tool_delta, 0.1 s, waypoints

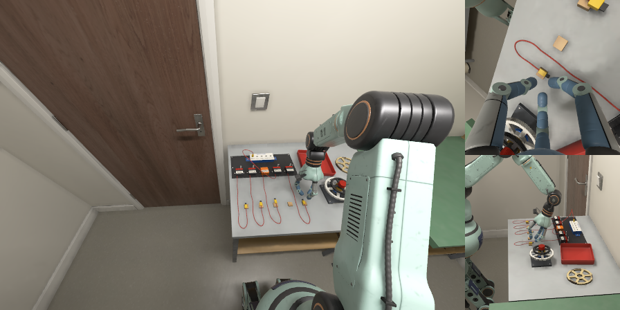R 339 640 347, 2 91 -42, -4 42 91, 22, tips 0 -19 147, 16 10 146, -17 10 146. Base. Camera 688, 0 74 68, 100 0 0

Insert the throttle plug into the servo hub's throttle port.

R507501509500500500486t500509500i494495500m506497500 B500500500
